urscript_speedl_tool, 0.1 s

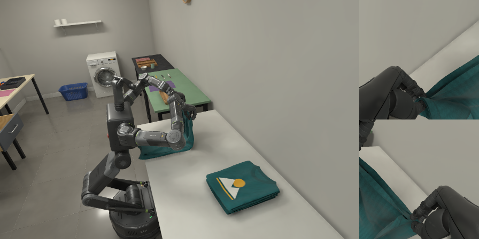R 26 758 1341, 11 99 6, 86 -12 50, 0, tips 14 33 124, 24 45 124, 5 47 126, -13 47 122, -28 49 109. L -36 756 1541, 12 99 4, -96 13 -26, 0, tips 15 -36 124, 21 -50 126, 4 -48 125, -13 -47 122, -28 -49 110. Base. Camera 1817, -4 50 87, 100 7 0

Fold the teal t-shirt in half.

speedl(in_tool([0.011, -0.080, -0.106, -0.09, -0.02, -0.05]), a=5) # right
rq_move(255) # right
set_thumb([0.000, 0.000, 0.000]) # right
set_index([0.000, 0.000, 0.000]) # right
set_middle([0.000, 0.000, 0.000]) # right
set_ring([0.000, 0.000, 0.000]) # right
set_little([0.000, 0.000, 0.000]) # right
speedl(in_tool([0.002, 0.075, -0.103, 0.14, -0.04, -0.32]), a=5) # left
rq_move(255) # left
set_thumb([0.000, 0.000, 0.000]) # left
set_index([0.000, 0.000, 0.000]) # left
set_middle([0.000, 0.000, 0.000]) # left
set_ring([0.000, 0.000, 0.000]) # left
set_little([0.000, 0.000, 0.000]) # left
set_base([0.000, 0.000, 0.00])
